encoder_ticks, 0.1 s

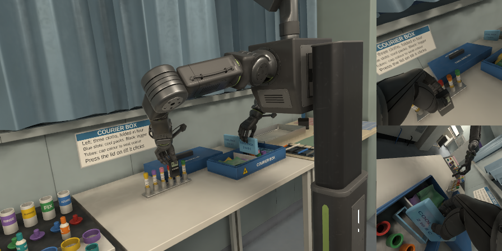R joints 38 64 -68 127 67 -45 -35, 368 -143 121, 21 -2 -98, 5 100 -1, 15, tips 13 28 103, 18 56 105, 3 56 104, -10 56 102, -23 55 92. L joints 16 88 -50 120 69 -19 35, 402 295 136, -6 -38 -92, -99 16 -1, 11, tips 12 -27 105, 17 -51 106, 4 -50 105, -11 -48 102, -23 -47 92. Torso joints 808. Base. Camera -464 921 473, 76 -63 -19, -65 -75 -10
2477,2781,1280,3496,2811,1536,1646,15,13,28,103,18,56,105,3,56,104,-10,56,102,-23,55,92,2230,3048,1476,3412,2831,1830,2443,11,12,-27,105,17,-51,106,4,-50,105,-11,-48,102,-23,-47,92,808,0,0,2048

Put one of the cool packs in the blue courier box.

2470,2780,1276,3493,2806,1543,1641,0,14,50,93,17,40,99,3,51,103,-10,53,101,-23,55,92,2229,3048,1476,3412,2830,1830,2444,0,11,-44,99,17,-39,102,3,-49,105,-10,-45,101,-23,-47,92,808,0,0,2048
